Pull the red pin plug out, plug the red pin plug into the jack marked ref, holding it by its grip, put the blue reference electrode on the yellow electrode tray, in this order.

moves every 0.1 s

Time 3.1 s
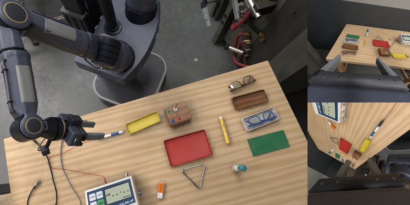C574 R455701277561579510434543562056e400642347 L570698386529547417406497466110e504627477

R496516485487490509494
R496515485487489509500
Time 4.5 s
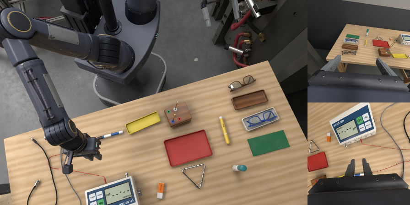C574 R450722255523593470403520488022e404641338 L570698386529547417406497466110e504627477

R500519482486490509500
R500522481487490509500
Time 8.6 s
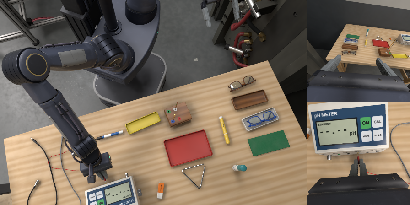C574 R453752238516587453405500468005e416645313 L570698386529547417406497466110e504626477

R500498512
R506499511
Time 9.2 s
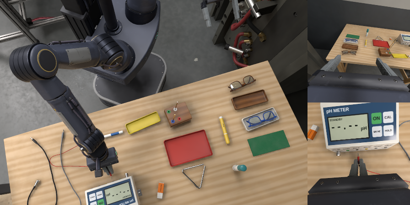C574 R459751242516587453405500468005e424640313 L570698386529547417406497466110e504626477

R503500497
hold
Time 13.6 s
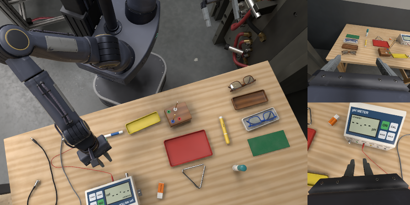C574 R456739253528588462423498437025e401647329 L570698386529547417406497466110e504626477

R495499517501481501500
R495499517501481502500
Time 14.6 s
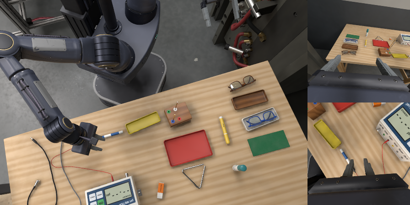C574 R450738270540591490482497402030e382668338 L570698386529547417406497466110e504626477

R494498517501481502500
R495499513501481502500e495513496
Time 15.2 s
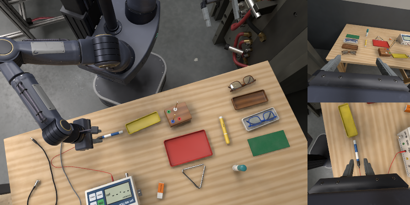C574 R448740278536593508522499403030e379674335 L570698386529547417406497466110e504626477

R501505503501493501500
R501502501500496500500
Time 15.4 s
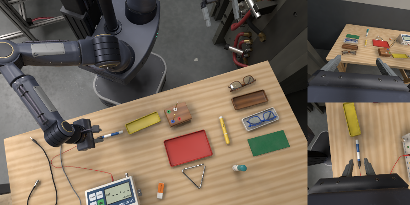C574 R448741279535593511528500404033e379675333 L570698386529547417406497466110e504626477

hold
R500499501
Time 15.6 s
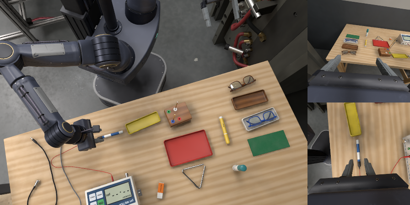C574 R448741279536593511530500404033e379675333 L570698386529547417406497466110e504626477

hold
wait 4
R501500500
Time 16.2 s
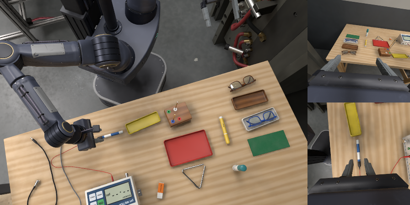C574 R448741279536593511529500404033e379675333 L570698386529547417406497466110e504626477

hold
hold
hold
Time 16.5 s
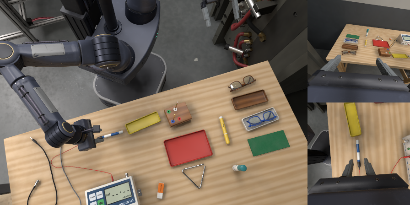C574 R448741279536593511529500404033e379675333 L570698386529547417406497466110e504626477

R502503502
R505509503
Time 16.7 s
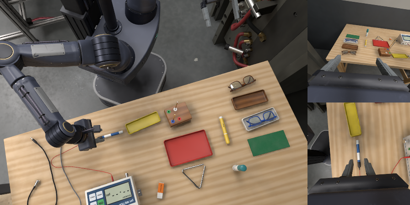C574 R449742279535593511529500404033e379675333 L570698386529547417406497466110e504626477

R510517504500501500500
R513523504
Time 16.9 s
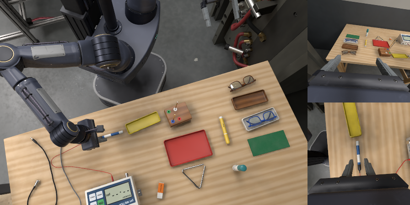C574 R451746280536593511529500404033e379676332 L570698386529547417406497466110e504626477

R512523504
R510520504
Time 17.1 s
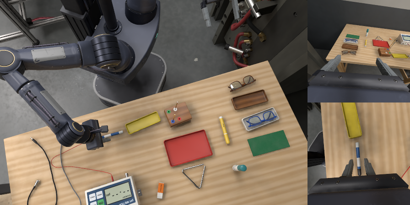C574 R454751281536593511529500404033e380678329 L570698386529547417406497466110e504626477

R506515503
R504511502
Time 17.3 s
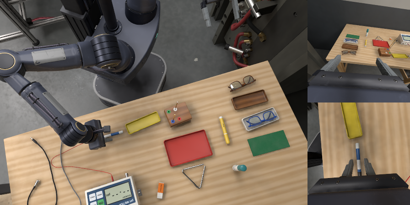C574 R455755281536593511529500404033e380679328 L570698386529547417406497466110e504626477

R502505501
R501501501
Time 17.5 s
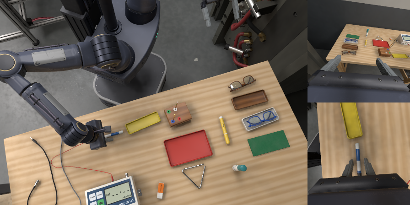C574 R455756281536593511528500404033e380680327 L570698386529547417406497466110e504626477

hold
R500499501500500501476
hold
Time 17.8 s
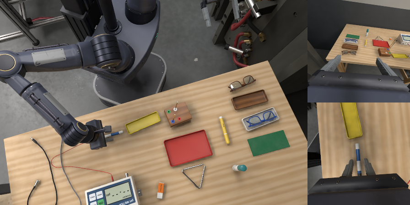C574 R455755281535593511528500404033e380679327 L570698386529547417406497466110e504626477

hold
hold
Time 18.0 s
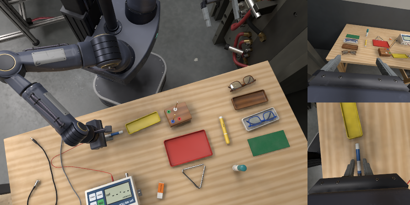C574 R455755281535593511529500404017e380679327 L570698386529547417406497466110e504626477

hold
hold
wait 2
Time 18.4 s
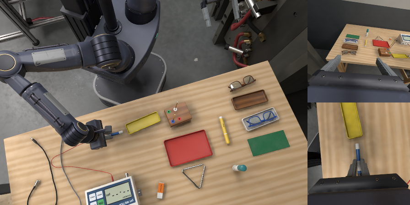C574 R455755281535593511529500404012e380679327 L570698386529547417406497466110e504626477

R500494500
R501488500
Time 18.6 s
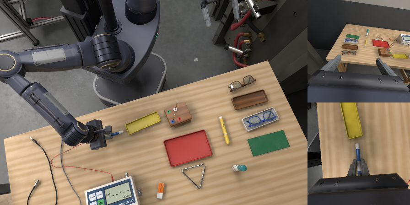C574 R455755281535593511529500404012e380679327 L570698386529547417406497466110e504626477

R503478502e501493505
R508471504
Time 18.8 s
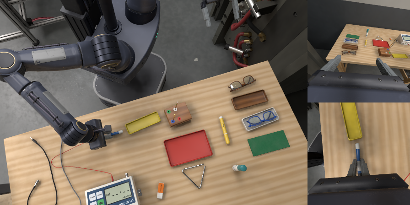C574 R456751281535593510528500404012e380677328 L570698386529547417406497466110e504627477

R522475510500497499500
R537485515500495499500
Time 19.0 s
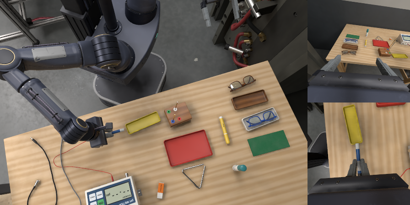C574 R460745283535593511530500405012e382674327 L570698386529547417406497466110e504627477

R546493517500495500500
R548497519500495500500
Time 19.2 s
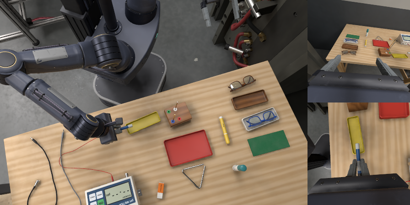C574 R469743287534593512534500406012e386671322 L570698386529547417406497466110e503627477

R547498519500495500500
R546499519500495499500e526492467
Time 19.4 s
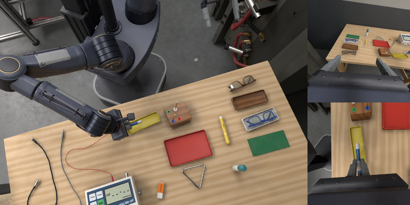C574 R479743291533593513537500407012e391668316 L570698386529547417406497466110e504627477

R541504516500495499500e526496468
R530510512500496499500e523498474
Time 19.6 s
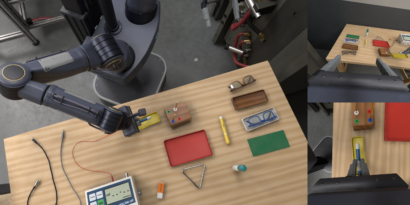C574 R488744295533593515541500409012e397667308 L570698386529547417406497466110e504626477

R517512507e515500483
R506510504e506503491
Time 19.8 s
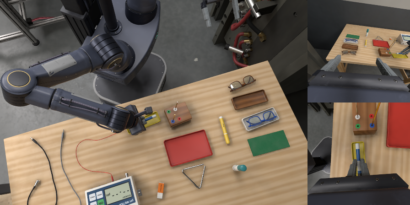C574 R493747296533593516542500409012e401667304 L570698386529547417406497466110e504626477

R501506502
hold
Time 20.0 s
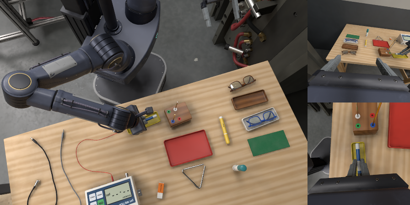C574 R493748297534593516542500409012e401667303 L570698386529547417406498466110e504626477

hold
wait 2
R499503500
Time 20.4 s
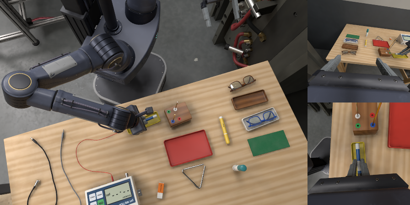C574 R493748297534593515542500409012e401668303 L570698386529547417406497466110e504626477

R498507500
R498510500
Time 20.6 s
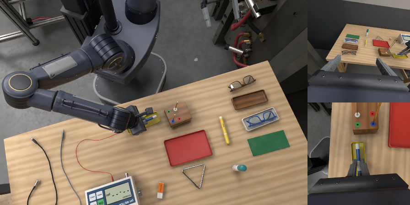C574 R493750296534593515542500409012e401668303 L570698386529547417406497466110e504626477

R499511500
R500510500
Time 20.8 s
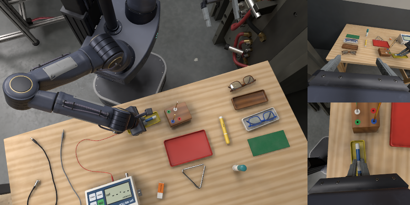C574 R492752296534593516542500409012e402669302 L570698386529547417406497466110e504626477

R500507501
R500503501
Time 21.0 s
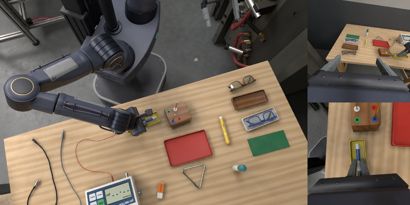C574 R492754296533593516542500409012e402670301 L570698386529547417406497466110e504626477

hold
hold
R499500500500500500510
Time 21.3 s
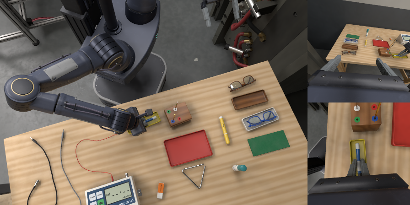C574 R493754296533593515542500409012e402670301 L570698386529547417406497466110e504626477

R499500500500500500505
hold
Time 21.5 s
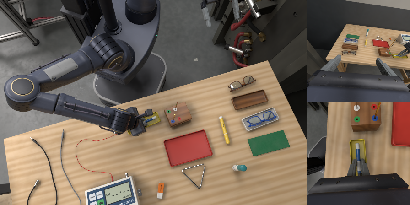C574 R492755296533593516542500409020e402670301 L570698386529547417406497466110e504626477

R500500501
R500496501
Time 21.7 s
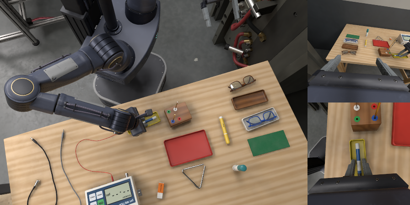C574 R492755296533593516542500409017e402670301 L570698386529547417406497466110e504626477

R499492501
R498484500500500500506
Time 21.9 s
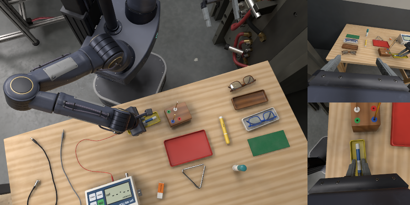C574 R492753296533593515542500409017e402669302 L570698386529547417406497466110e504626477

R496474499
R492465497500500500525
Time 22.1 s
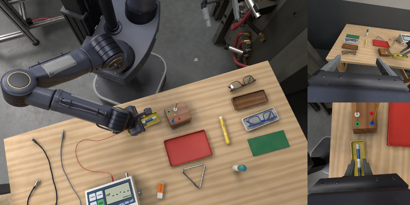C574 R491746295533593515542500409030e400667305 L570698386529547417406497466110e504626477

R487459495e486494522
R485458495500500500519e485496522
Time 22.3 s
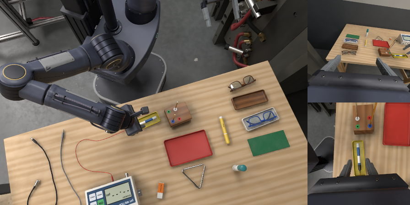C574 R488737294533593515542500409049e398665309 L570698386529547417406497466110e504626477

R486461495e488497519
R489470496500500500504e492498513
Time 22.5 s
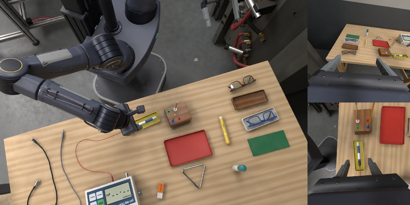C574 R486730293533593515542500409060e395665313 L570698386529547417406497466110e504626477

R492480498
R496489499
